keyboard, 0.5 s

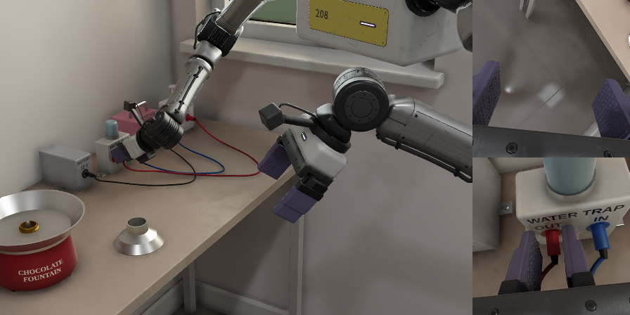R -314 708 1620, -73 53 43, 51 0 86, 24. L 56 436 864, -61 79 4, -17 -18 97, 94. Base. Camera 769, -1 41 91, 100 2 0

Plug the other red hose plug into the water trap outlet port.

R> d33 r62 s34 k2 l4 z40
